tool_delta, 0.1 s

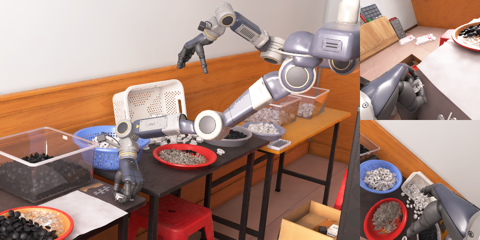R 69 353 1921, 0 100 0, -81 0 59, 96, tips 15 -12 123, 21 106 124, 4 106 125, -13 107 122, -28 104 102. L -147 717 1507, -28 94 -19, -54 1 84, 5, tips 18 -32 106, 18 -59 109, 7 -45 63, -10 -42 56, -22 -41 51. Camera 717, 2 28 96, 100 -7 0

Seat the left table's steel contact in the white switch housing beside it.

R500500500500500500500 L500500500500500500498t500500499i500502499m500500500r500500500l500499499
